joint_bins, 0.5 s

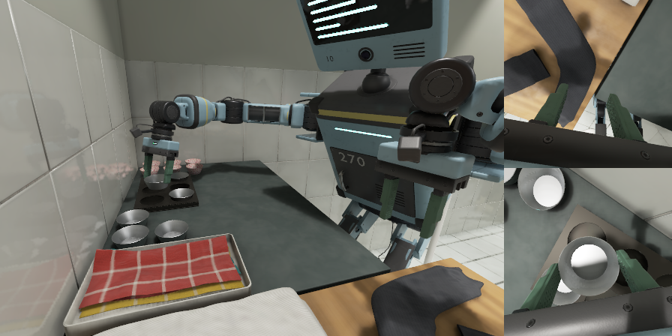R joints 124 52 -89 73 91 -77 -7, 653 -391 88, 24 11 -97, 46 -89 1, 77. L joints 128 55 -76 124 -78 103 -115, 421 237 162, 0 0 -100, -10 -100 0, 55. Torso joints 317. Base. Camera 836 367 357, -57 -77 -30, -81 59 3

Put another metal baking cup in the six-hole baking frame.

117 138 135 102 132 131 89 170 128 128 128 128 128 128 128 127 128 128 128 128
